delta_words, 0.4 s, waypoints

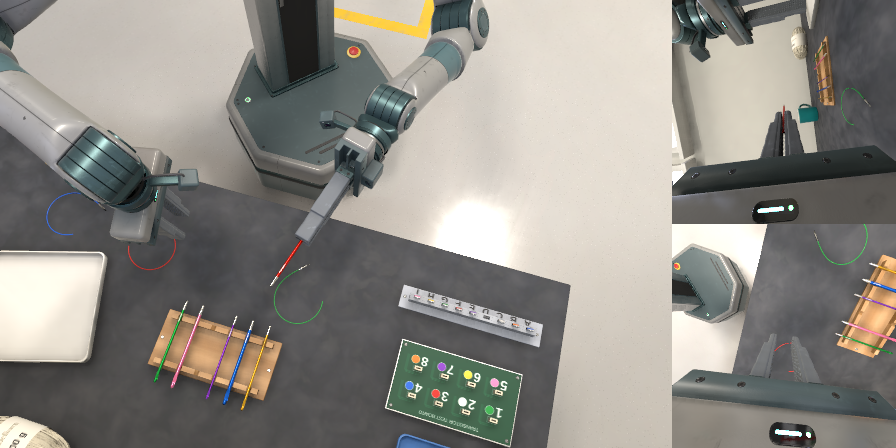R -262 821 311, 7 99 10, -11 10 -99, 28. L -47 763 270, -53 0 -85, 0 100 0, 4. Camera 1775, 0 94 35, 100 0 0

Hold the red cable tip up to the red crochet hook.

R left 58 down 52 away 37 tipnear 5 cw 25 tipleft 5 L right 0 tipaway 0 close 4
